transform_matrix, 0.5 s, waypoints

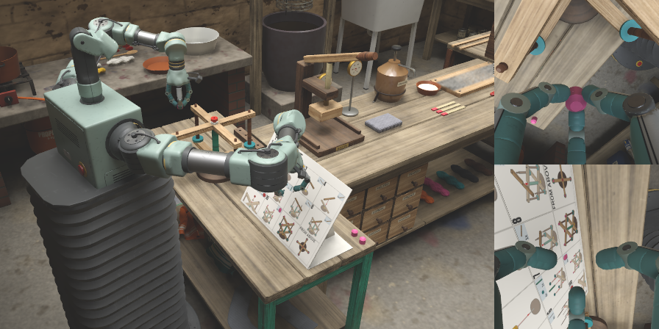R 438 -387 991, -1 0 -100, -68 73 0, 42, tips 0 -29 133, 25 14 133, -25 15 133. L 470 240 1044, -3 -3 -100, -52 -85 4, 16, tips 0 15 146, 14 -8 146, -15 -8 146. Base. Camera -490 -1278 1959, 54 63 -56, 76 -65 -1
right matrix: -0.731 -0.682 -0.009 0.438 -0.682 0.731 -0.004 -0.387 0.009 0.003 -1.000 0.991; gripper: 0.042; thumb: 0.000 -0.029 0.133; index: 0.025 0.014 0.133; middle: -0.025 0.015 0.133
left matrix: 0.855 -0.519 -0.028 0.470 -0.519 -0.854 -0.031 0.240 -0.007 0.041 -0.999 1.044; gripper: 0.016; thumb: 0.000 0.015 0.146; index: 0.014 -0.008 0.146; middle: -0.015 -0.008 0.146
base: 0.000 0.000 0.000

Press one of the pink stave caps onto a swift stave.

right matrix: -0.731 -0.682 -0.009 0.439 -0.682 0.731 -0.004 -0.388 0.009 0.003 -1.000 0.991
left matrix: 0.854 -0.518 -0.040 0.388 -0.520 -0.853 -0.043 0.138 -0.011 0.058 -0.998 1.043; gripper: 0.001; thumb: 0.000 0.004 0.141; index: 0.002 -0.001 0.139; middle: -0.002 -0.001 0.139
base: 0.000 0.000 0.001
